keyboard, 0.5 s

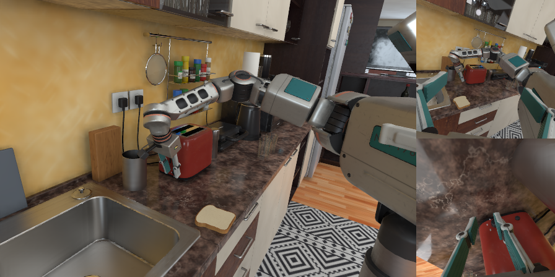R -105 445 876, 15 90 41, -87 -8 49, 36. L 308 84 355, -41 7 91, 91 -5 41, 144. Camera 518, 2 33 94, 100 -7 0

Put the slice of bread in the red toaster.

R> d72 f15 s95 k7 q5 j7 z67
